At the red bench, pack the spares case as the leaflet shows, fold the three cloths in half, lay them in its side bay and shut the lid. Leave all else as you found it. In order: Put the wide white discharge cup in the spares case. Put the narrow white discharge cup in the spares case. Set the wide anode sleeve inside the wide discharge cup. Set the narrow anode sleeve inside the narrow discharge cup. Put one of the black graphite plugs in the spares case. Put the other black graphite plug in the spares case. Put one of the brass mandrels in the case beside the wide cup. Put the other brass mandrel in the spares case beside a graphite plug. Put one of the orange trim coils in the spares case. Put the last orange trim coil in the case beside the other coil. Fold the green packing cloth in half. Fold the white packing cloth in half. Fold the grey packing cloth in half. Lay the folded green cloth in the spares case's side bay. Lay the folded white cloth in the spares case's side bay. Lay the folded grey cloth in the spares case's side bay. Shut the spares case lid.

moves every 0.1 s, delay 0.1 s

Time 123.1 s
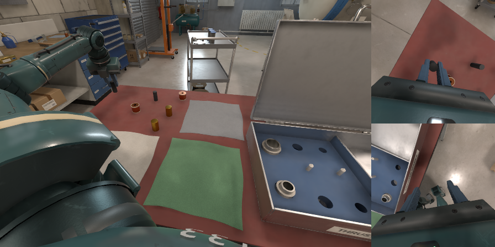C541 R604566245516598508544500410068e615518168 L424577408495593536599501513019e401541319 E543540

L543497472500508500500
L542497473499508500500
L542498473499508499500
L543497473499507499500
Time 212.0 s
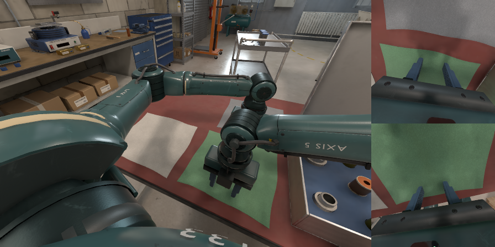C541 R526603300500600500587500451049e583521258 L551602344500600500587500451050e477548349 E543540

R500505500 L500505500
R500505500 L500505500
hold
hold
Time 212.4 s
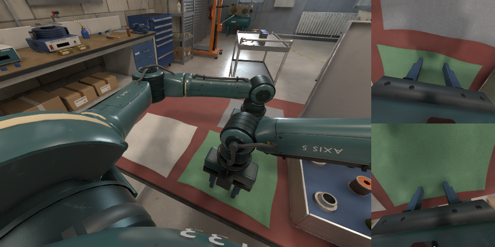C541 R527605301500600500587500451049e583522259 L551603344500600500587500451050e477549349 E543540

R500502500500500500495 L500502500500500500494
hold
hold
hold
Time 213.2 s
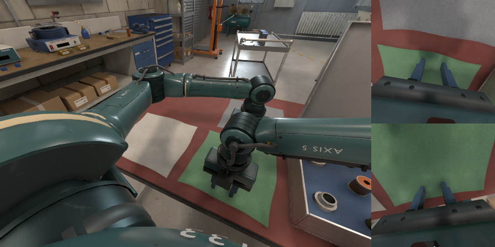C541 R527604301500600500587500451037e583522259 L551603344500600500587500451036e477549349 E543540

R500502500500500500495 L499502500500499501496
hold
L499502500500500501497
L499502501500500500490
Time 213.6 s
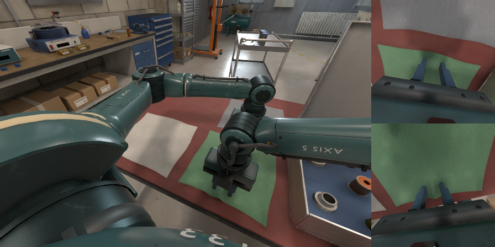C541 R527604301500600500587500451032e583522259 L551603344500600500587500452030e477549349 E543540

R500502500500500500494 L499502501500500500496
hold
hold
R500502500500500500497
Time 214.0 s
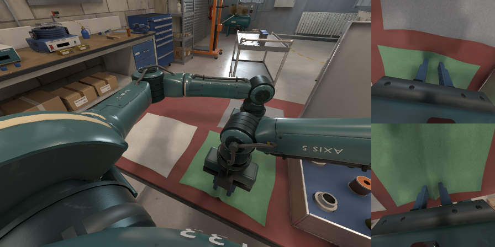C541 R527604301500600501587500451027e583522259 L551603344501600500587500452026e477549349 E543540

hold
hold
R500502500500500500494 L500499500
L500496500500500501512
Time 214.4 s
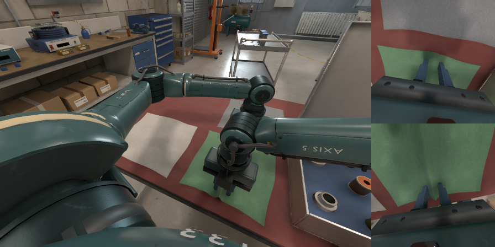C541 R527604301500600501587500451019e583522259 L551603344500600500587500452026e477549349 E543540

R500502500499500500494
hold
R501502500500500500500
hold
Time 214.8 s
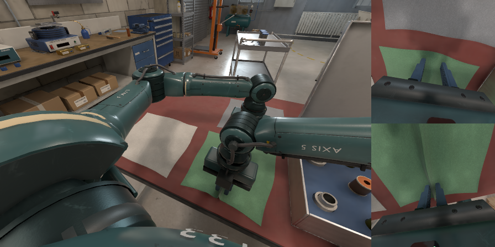C541 R526604301500600500587500451013e583522259 L551602344500600500587500452038e477548349 E543540

R501502500500500500496 L500500500500500500512
hold
R500502500500500500497
hold
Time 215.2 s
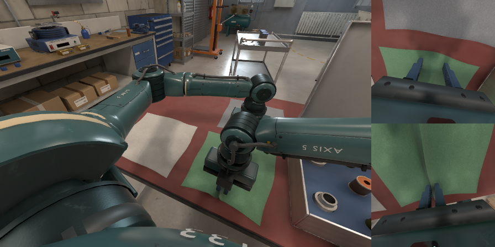C541 R527604301500600500587500451004e583522259 L551602344500600500587500452050e477548349 E543540

R500502500500500500497
hold
hold
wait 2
R501502499500500500504
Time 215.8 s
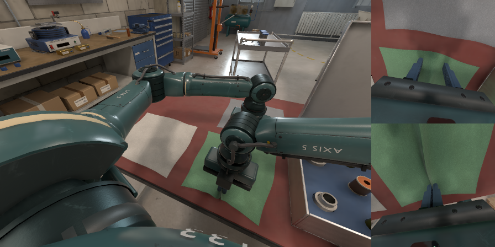C541 R526604301500600500587500451002e583522259 L551602344500600500587500452050e477548349 E543540

hold
hold
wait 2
L499500501
L498501501
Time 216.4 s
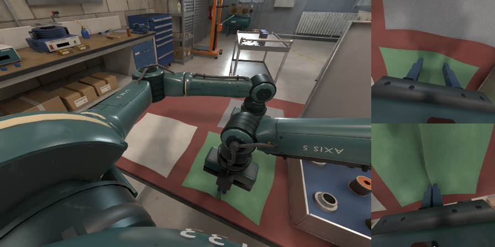C541 R527604301500600500587500451002e583522259 L551602344500600500587500452050e477548349 E543540

L499503500
L500504500
L500505500
L500505500
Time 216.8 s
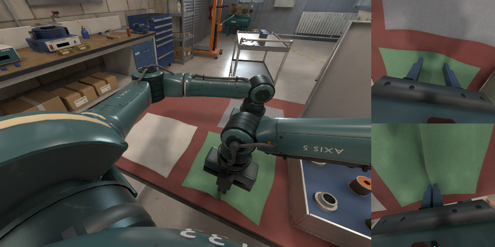C541 R527604301500600500587500451002e583522259 L551603344500600500587500451049e477549349 E543540

hold
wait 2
L500504500500500500495
hold
hold
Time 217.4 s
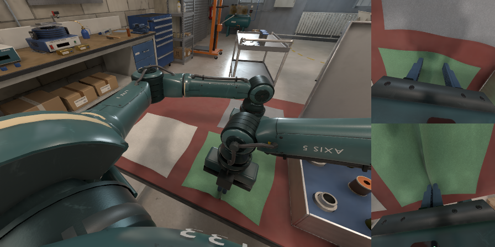C541 R527604301500600500587501451002e583522259 L551603344501600500587499451045e476549349 E543540

hold
L499504501500500501494
hold
hold
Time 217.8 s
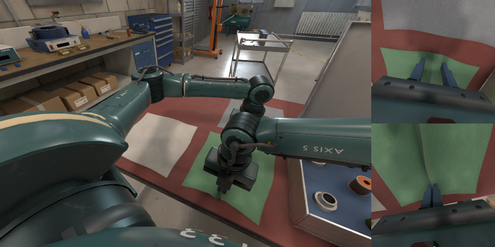C541 R527604301500600501587501451002e583522259 L551603344501600500587500451040e477549349 E543540

hold
L499504500500500501495
hold
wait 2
L499504501499500501494
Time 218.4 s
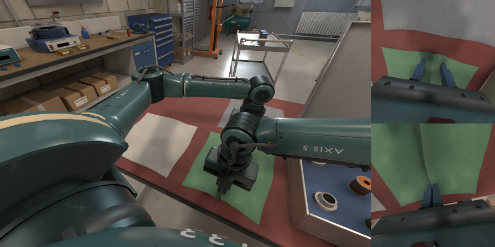C541 R527604301500600500587501451002e583522259 L551603344501600500587500451036e477549349 E543540

hold
hold
hold
L499504500500500500494
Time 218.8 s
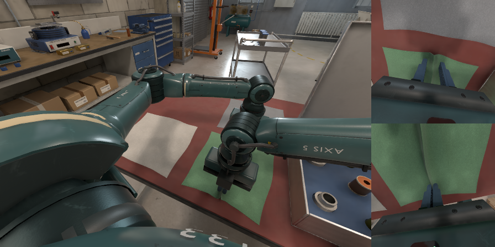C541 R527604301500600501587501451002e583522259 L551603344500600500587500451030e477549349 E543540

hold
hold
L499504500
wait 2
L499504500500500501494
hold
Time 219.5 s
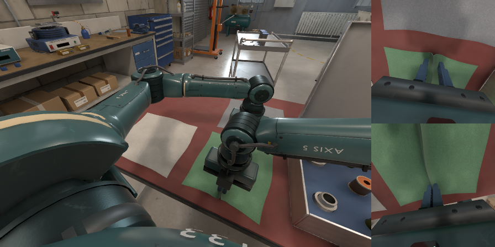C541 R527604301500600500587501451002e583522259 L551603344501600500587500451025e477549349 E543540

hold
hold
L499504500500500501494
hold
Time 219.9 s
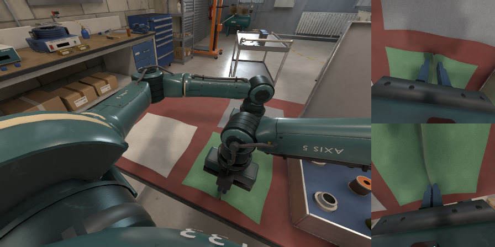C541 R527604301500600500587501451002e583522259 L551603344500600500587500451014e477549349 E543540

L499504500500500500497
hold
L499504500499499501496
hold
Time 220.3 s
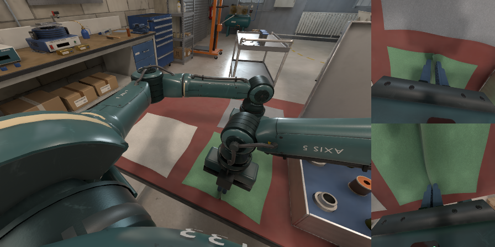C541 R527604301500600500587500451002e583522259 L551603344500600500587500451007e477549349 E543540

L500504500500500500497
hold
hold
hold
L499504501499500501497
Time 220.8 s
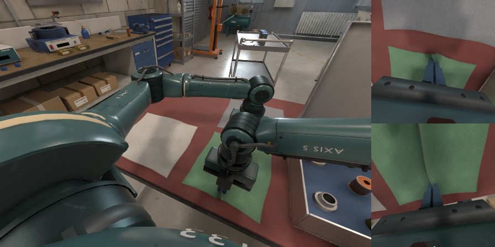C541 R527604301500600500587501451002e583522259 L551603344501600501587500451002e476549349 E543540

hold
hold
R500498499 L499499500500500500504
R500493499 L499494501
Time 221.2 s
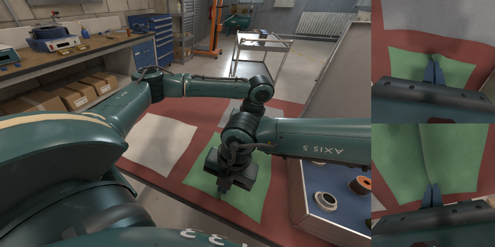C541 R527604301500600501587501451002e583522259 L551603344500600500587500451002e477549349 E543540

R500486500 L499486501
R500480500 L498480501
R500477500 L498476501
R500475500e500485495 L497474502
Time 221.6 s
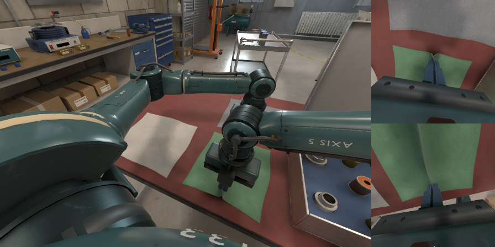C541 R527598300500600500587500451002e584518257 L550597344500600500587500451002e476546349 E543540

R500474500 L497474501
R500476500 L497476501
R500486500 L498486501500500501500
R500495500
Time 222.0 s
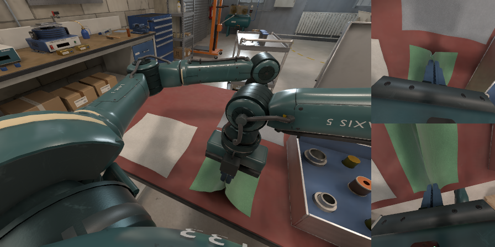C541 R527589300500600500587500451002e584514255 L549588345500600500587500451002e475543349 E543540

hold
R500500500
hold
hold
R498495501 L499495501
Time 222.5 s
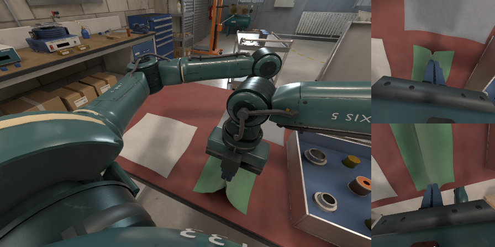C541 R527588300500600500587500451002e584514255 L549587345500600500587500451002e475542349 E543540

R497490502 L497490502
R495485502 L495484503
R493483503 L493483503
R491483504 L491483504
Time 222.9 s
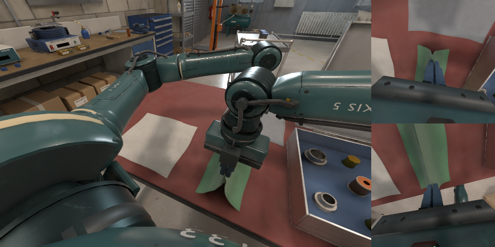C541 R525582301500600500587500451002e582512255 L547581346500600500587500451002e474540349 E543540

R489485505 L489485506
R487487506 L487486507
R485488507 L486488507
R488491505 L489492505
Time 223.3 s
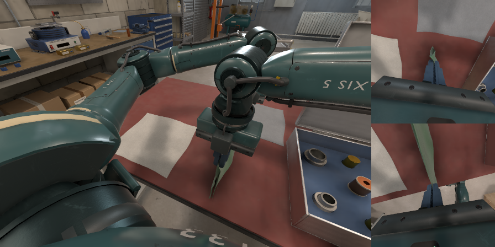C541 R519576304500600500587500451002e577510257 L542575348500600500587500451002e469538350 E543540

R492495503 L492494504
R496498502 Le496496500
hold
hold
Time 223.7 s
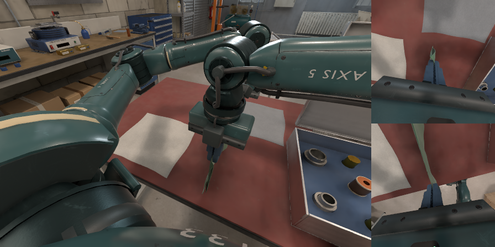C541 R517575305500600500587500451002e575510258 L539574349500600500587500451002e468537350 E543540

hold
hold
hold
hold
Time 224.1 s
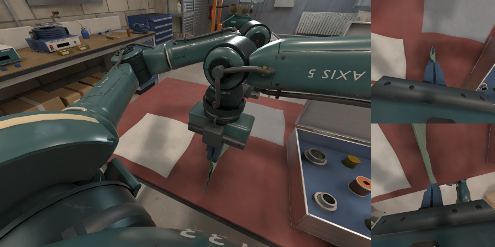C541 R517575305500600500587500451002e575510258 L539574349500600500587500451002e468537350 E543540

hold
hold
hold
hold
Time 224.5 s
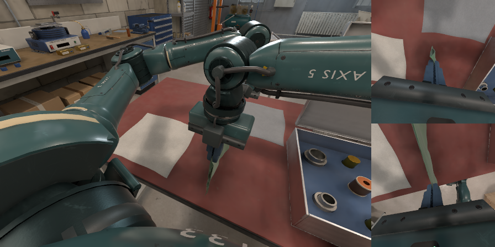C541 R517575305500600500587500451002e575510258 L539574349500600500587500451002e468537350 E543540

hold
hold
hold
hold
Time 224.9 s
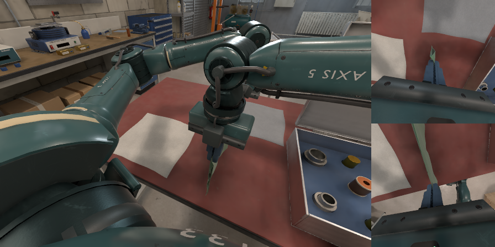C541 R517575305500600500587500451002e575510258 L539574349500600500587500451002e468537350 E543540

hold
hold
hold
hold
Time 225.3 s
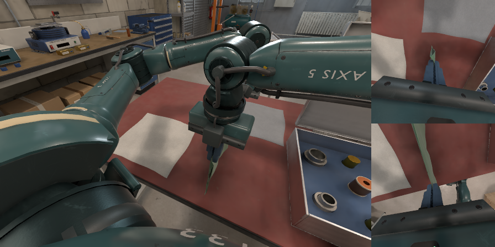C541 R517575305500600500587500451002e575510258 L539574349500600500587500451002e468537350 E543540

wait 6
R504505497 L504505498
R509510495 L509510495
R515512493 L515513493
R518512492 L518512492
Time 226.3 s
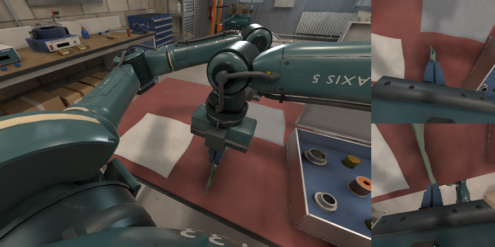C541 R520577304500600500587500451002e579511257 L542576348500600500587500451002e471538350 E543540

R522516490e519502490 L522515490
R525520488 L524520488
R527523487 L526524487
R526526488 L526526488
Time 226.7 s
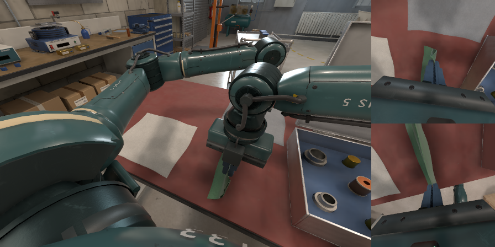C541 R529584299500600500587500451002e588512252 L551583344500600500587500451002e480541348 E543540

R525528489 L525528488e523510494
R523528490 L522528489e519510494
R519526491 L519526491e517511494
R514522493 L514522493e513510495
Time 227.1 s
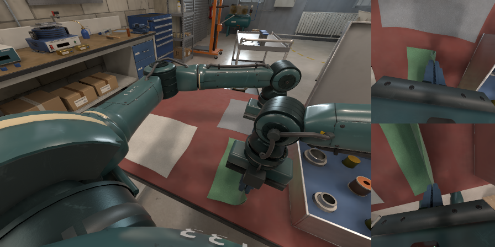C541 R539596294500600500587500451002e595518248 L561595339499600500587500451002e489546346 E543540

R509516496 L509516495500500499500e508506497
R506510498 L506510497
R503505499
hold
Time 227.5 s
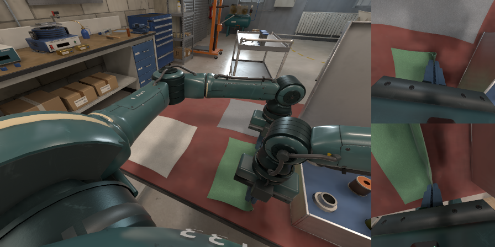C541 R543602293500600500587500451002e597519247 L565601337500600500587500451002e491548345 E543540

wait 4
L499502501
hold
hold
R499501500500500500540 L500501500500500501540
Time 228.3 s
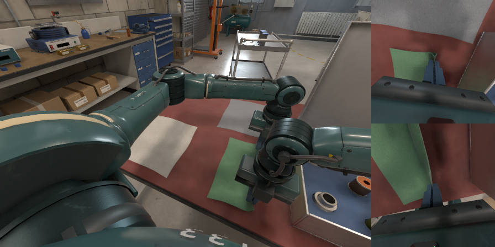C541 R543602293500600500587500451002e597519248 L565601337501600500587499451002e491548345 E543540

R499501500500500500540 L500501500500500501540
R499501500500500500540 L500501501500500500540
R499500500500500500539 L500500500500500500536
L500500500
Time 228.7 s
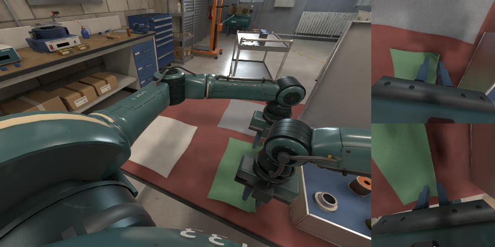C541 R543602293500600500587500451025e597520248 L565601337500600500587500451027e491548344 E543540

hold
hold
hold
R500499500 L500499500
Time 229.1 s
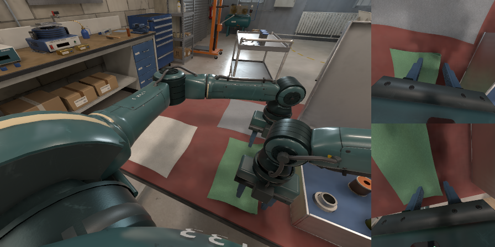C541 R543602293500600500587500451050e597519248 L565601337500600500587500451050e491548344 E543540

R501493500 L501493499
R503484499 L503484499
R503472498 L504472498
R503465498 L503464499
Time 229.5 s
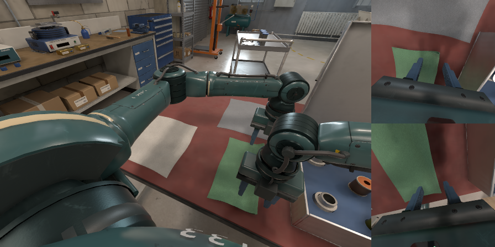C541 R544596292500600500587500451050e598516245 L566595337500600500587500451050e492545344 E543540

R502466499e500481490 L502466499
R501474500 L501474500
R500486501 L500486500
hold
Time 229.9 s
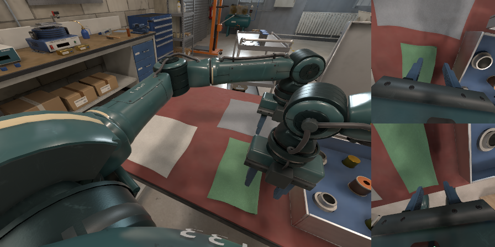C541 R544585292500600500587500451050e598511243 L567584337500600500587500451050e494541344 E543540

R500500500
hold
hold
B499502500
B498506500
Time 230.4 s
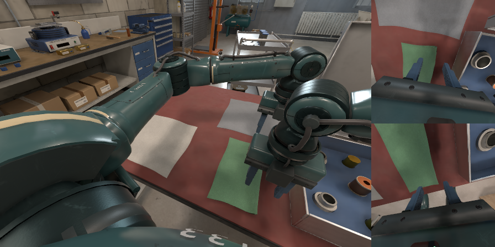C541 R544585292500600500587500451050e598511242 L566584337500600500587500451050e494540344 E543540

B497511500
B495515500
B494519500
B493523500
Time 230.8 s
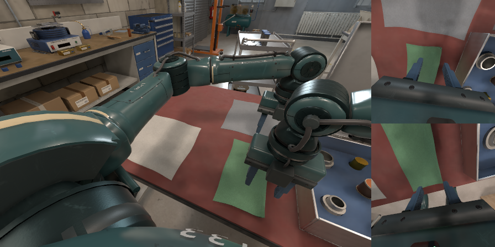C541 R544585292500600500587500451050e598511242 L566584337500600500587500451050e493540344 E543540

B491527501
B490530501
B489532501
B489535500
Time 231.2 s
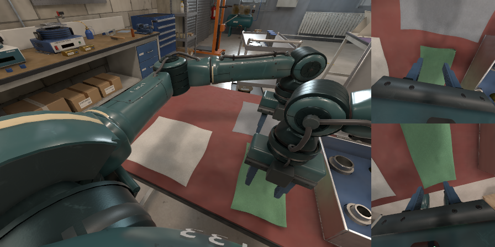C541 R544585292500600500587500451050e599511242 L567584337500600500587500451050e495540343 E543540

B488537500
B488538501
B487538501
B488538501
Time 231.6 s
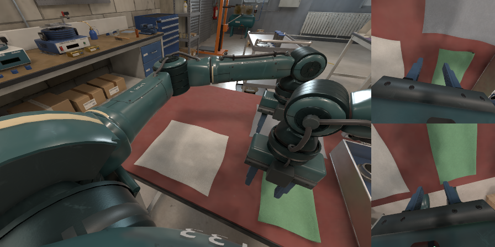C541 R544585292500600500587500451050e598511242 L566584336500600500587500451050e494540344 E543540

B487539500
B488539501
B488537501
B489535501
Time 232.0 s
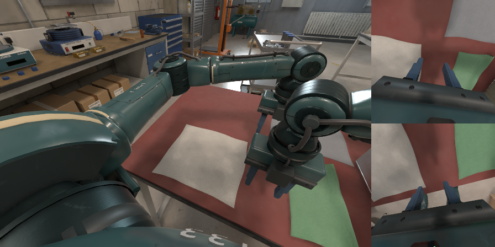C541 R544585292500600500587500451050e598511242 L567584336500600500587500451050e494540344 E543540

B489533500
B490530500
L500500500 B491527500
B492524501
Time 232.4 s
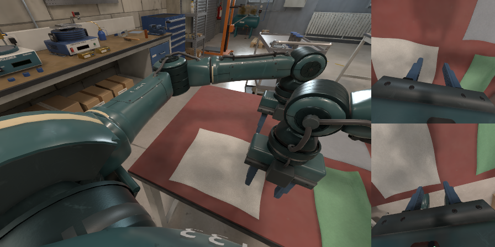C541 R544585292500600500587500451050e599511242 L567584336500600500587500451050e495540343 E543540

B494520501
B495516500
B496511500
B497507500
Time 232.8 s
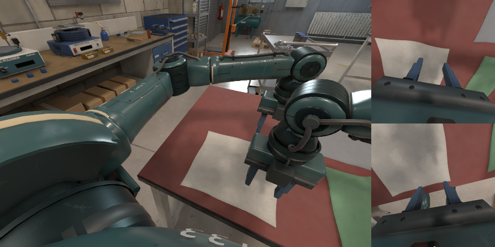C541 R544585292500600500587500451050e598511242 L566584336500600500587500451050e494540344 E543540

hold
hold
hold
R495504503500499500500 L495504503500499500500
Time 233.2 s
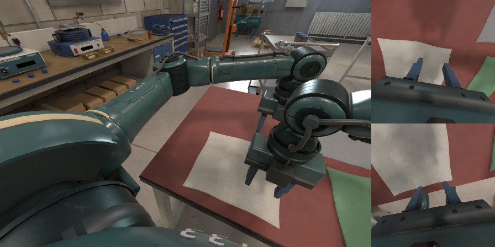C541 R544585292500600500587500451050e598511242 L566584337500600500587500451050e493540344 E543540

R489509506 L488509506
R483515509500498500500 L482514509500498500500
R480517510500497500500 L479517510500497500500
R479518511500497500500 L478518511500497500500
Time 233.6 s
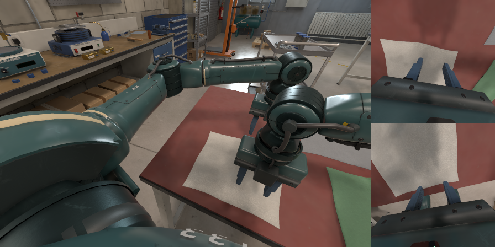C541 R539589295500600500588500453050e595513246 L561588339500600500588500453050e489542346 E543540

R481519511500497500500 L480519510500497500500
R486522508 L485522507
R491524504 L490524504500499500500
R496520502501499500500 L495520502500499500500
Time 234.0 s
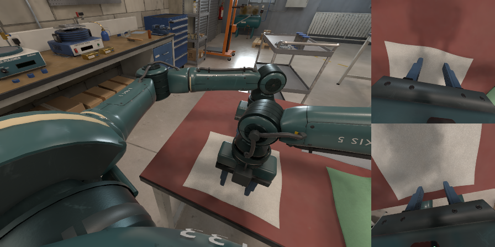C541 R532599299500600500590500456050e588519255 L553598343500600500590500456050e479548348 E543540

R499515501 L499514501
R500510500 L500510500
R500508500 L500508500
R500506500 L500506500
